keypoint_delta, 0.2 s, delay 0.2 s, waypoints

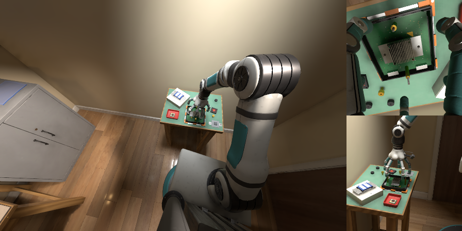R 184 737 492, -5 100 1, -22 -2 98, 146, tips 0 -80 147, 77 -25 147, 48 66 147, -48 66 147, -77 -25 147. Camera 834, 0 86 51, 100 0 0

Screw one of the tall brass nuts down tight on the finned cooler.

R517497518518500545486500454t500515500i477507499m487482499r514480499l523508499
